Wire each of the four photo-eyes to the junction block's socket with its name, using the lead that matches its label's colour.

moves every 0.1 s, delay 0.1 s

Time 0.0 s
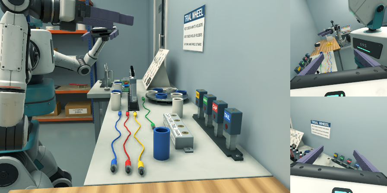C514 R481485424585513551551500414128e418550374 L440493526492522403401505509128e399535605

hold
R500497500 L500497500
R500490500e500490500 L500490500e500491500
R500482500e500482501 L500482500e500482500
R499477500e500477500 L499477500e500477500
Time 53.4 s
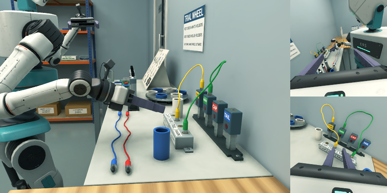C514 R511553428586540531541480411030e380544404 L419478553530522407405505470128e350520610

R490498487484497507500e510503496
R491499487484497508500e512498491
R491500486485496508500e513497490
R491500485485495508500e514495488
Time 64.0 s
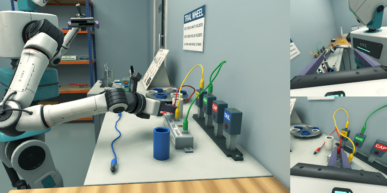C514 R526560454572529562565500424013e404551401 L419478553530522407405505470128e350520610

R500498500500500500511
hold
hold
hold
hold
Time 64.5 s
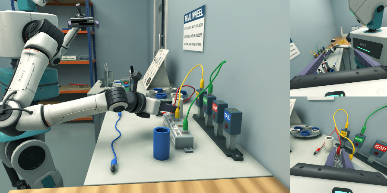C514 R526559454572529562565500424024e404551401 L419478553530522407405505470128e350520610

hold
R495496496
R488485490
R482473486499500502500
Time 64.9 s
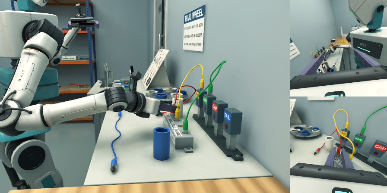C514 R525559453572529562565500424024e403550401 L419478553530522407405505470128e350520610

R478464486497500505500
R480462493494500509500e501473476
R486466504491499513500e522479479
R494471514490500515500e543484482
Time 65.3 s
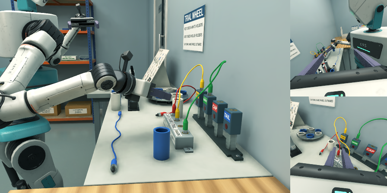C514 R517544448570538561565501424024e399541393 L419478553530522407405505470128e350520610

R500476520490501515500e557476481
R503481524490501515500e565469484
R505485527490501516500e573466494
R508486528490501516500e574458501
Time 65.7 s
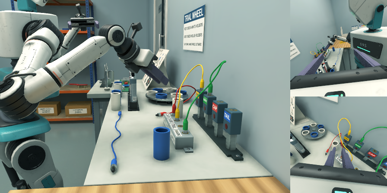C514 R516532457556565551564504423024e431527385 L419478553530522407405505470128e350520610

R509487530489501515500
R508489531489501515500
R507491531489501515500
R508496531489501515500
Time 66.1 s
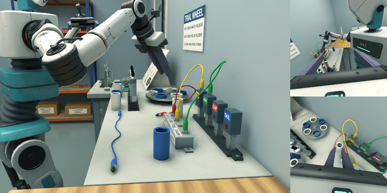C514 R519527470539584537561506421024e460502391 L419478553530522407405505470128e350520610

R507502531489501514500
R505510528489501514500
R503520522489501514500
R501528514489502514500e520470535
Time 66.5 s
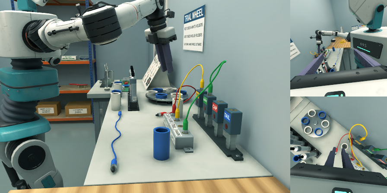C514 R522528482521595522559506419024e473486404 L419478553530522407405505470128e350520610

R499531507489502514500e516475534
R498531502489501513500e513477534
R497533499489501514500e512481537
R496535498489501513500e512485541
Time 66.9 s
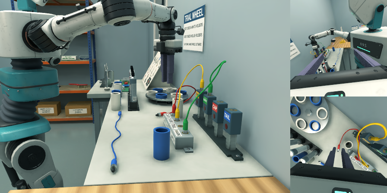C514 R521542486500600504555504417024e481474420 L419478553530522407405505470128e350520610

R495541497489501512500e511491543
R496539497492501509500e509497537
R497532498496501504500e505500523
R498521499e502500510
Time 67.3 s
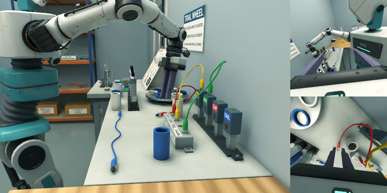C514 R520561485480597488553500415024e486470440 L419478553530522407405505470128e350520610

R499509499
hold
hold
hold
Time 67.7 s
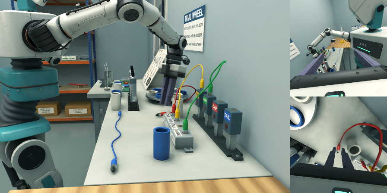C514 R519564484481597488553500415024e486470441 L419478553530522407405505470128e350520610

hold
R498513499
R495525497
R495526496e502505504
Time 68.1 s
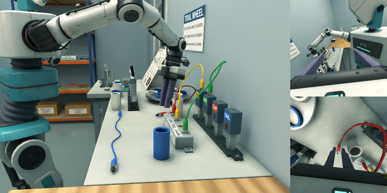C514 R518570484481597488553500415024e487472441 L419478553530522407405505470128e350520610

R497519498e501501506
R497510499e501500504
Re500499501
hold
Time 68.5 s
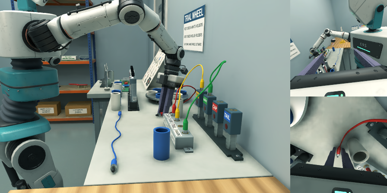C514 R517575483481597488553500415024e487472443 L419478553530522407405505470128e350520610

hold
hold
R501500500500500500476
hold
hold
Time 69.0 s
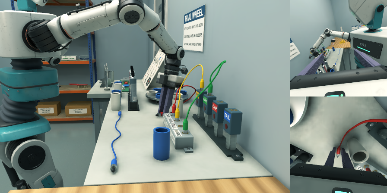C514 R517575483481597488553500415024e487472443 L419478553530522407405505470128e350520610

hold
hold
hold
R500498500
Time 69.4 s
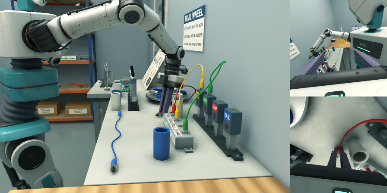C514 R517575483481597488553500415013e487472443 L419478553530522407405505470128e350520610

R500487500
R500474500501500500500
R500462500503499499500
R499453500506498497500
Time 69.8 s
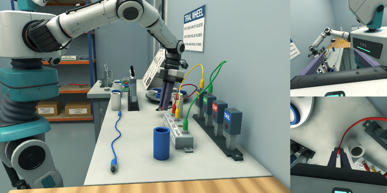C514 R517567483481598489553501415013e486469441 L419478553530522407405505470128e350520610

R499450499509497495500
R500450497512497493500
R502452492513496492500e479506448
R503455486514496491500
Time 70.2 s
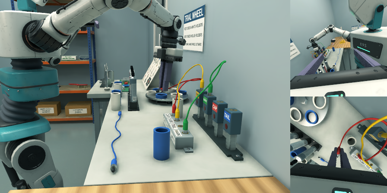C514 R517542481493599507559510420013e476464418 L419478553530522407405505470128e350520610

R506460477514496491500
R507465471513495491500
R508474469512495491500
R509483469510496491500e496584490 Le500499500
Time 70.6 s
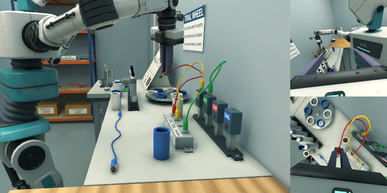C514 R520527470506595529566518427013e469489399 L419478553530522407405505470128e351520610

R509488466510497491500e494571501
R509490459511497490500e487554500
R510490455512497489500e482537495
R510490454511497489500e480524491
